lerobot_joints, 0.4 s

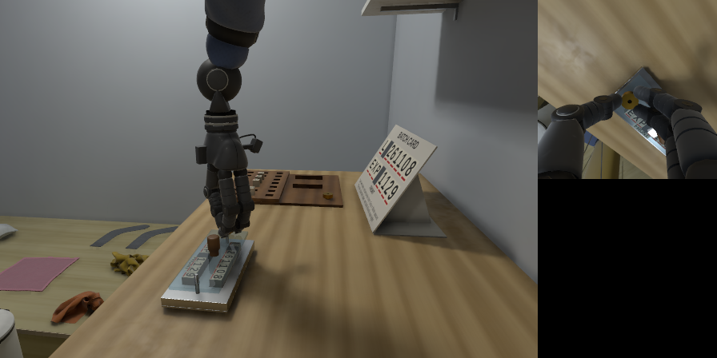R joints 82 106 -118 125 -59 -17 -121, 287 -648 863, 0 1 -100, -71 -70 0, 16, tips 0 -19 176, 15 19 177, -15 20 178. Torso joints 838. Base. Camera -299 -848 1122, 94 18 -27, 19 -98 -1
{"j1.pos": 82.0, "j2.pos": 105.8, "j3.pos": -117.5, "j4.pos": 124.7, "j5.pos": -58.9, "j6.pos": -17.3, "j7.pos": -120.9, "grip.pos": 11, "thumb_x.pos": 0.0, "thumb_y.pos": -19.3, "thumb_z.pos": 175.7, "index_x.pos": 15.2, "index_y.pos": 18.5, "index_z.pos": 177.3, "middle_x.pos": -15.2, "middle_y.pos": 20.0, "middle_z.pos": 177.7, "t1.pos": 838.0, "forward.pos": 0.0, "left.pos": 0.0, "turn_left.pos": 0.0}

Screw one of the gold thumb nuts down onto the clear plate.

{"j1.pos": 85.6, "j2.pos": 106.3, "j3.pos": -120.3, "j4.pos": 124.2, "j5.pos": -59.6, "j6.pos": -17.4, "j7.pos": -76.2, "grip.pos": 0, "thumb_x.pos": 0.0, "thumb_y.pos": -11.3, "thumb_z.pos": 172.8, "index_x.pos": 15.2, "index_y.pos": 12.3, "index_z.pos": 175.3, "middle_x.pos": -15.2, "middle_y.pos": 12.7, "middle_z.pos": 175.7, "t1.pos": 841.0, "forward.pos": -0.1, "left.pos": 0.0, "turn_left.pos": 0.0}
